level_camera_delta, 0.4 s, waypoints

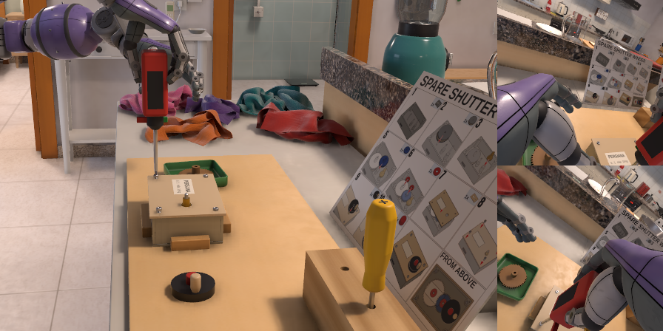R -150 198 1004, 1 100 -2, 98 0 18, 35, tips 14 20 124, 21 70 125, 4 70 125, -13 70 121. L -142 247 1130, 17 54 -82, -98 1 -19, 85, tips 15 3 125, 21 -96 126, 4 -97 125, -12 -98 122. Base. Camera 445, 1 33 94, 100 -3 0

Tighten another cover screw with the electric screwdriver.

R500507499499500501485t503544483i499477492m500487495r501493498 L501500500500500500499t500501500i500500500m500500500r500500500 B500500500
